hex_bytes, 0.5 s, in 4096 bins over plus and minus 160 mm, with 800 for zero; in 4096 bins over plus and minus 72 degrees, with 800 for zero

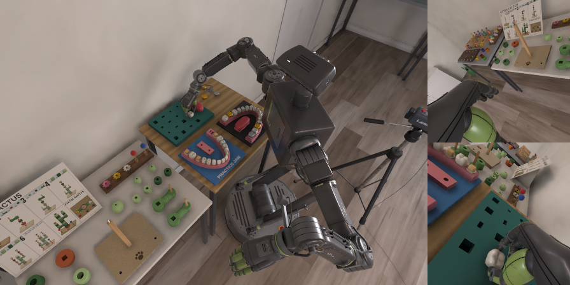R -125 1076 1034, 1 100 -1, -67 0 -74, 15, tips 15 26 124, 15 69 125, 6 44 67, -10 40 60, -21 39 54. L 122 796 187, 0 100 0, 98 0 18, 96, tips 15 12 123, 21 -106 124, 4 -106 125, -13 -107 122, -28 -104 102. Base. Camera 1124, 1 80 61, 100 -1 0

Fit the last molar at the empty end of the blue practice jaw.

88280457E8037FC5E8FF280080080080080080080180D7D780180B7EC80080D7F18008057FF800800800000800800800800800800800800800800800800800800800800800800
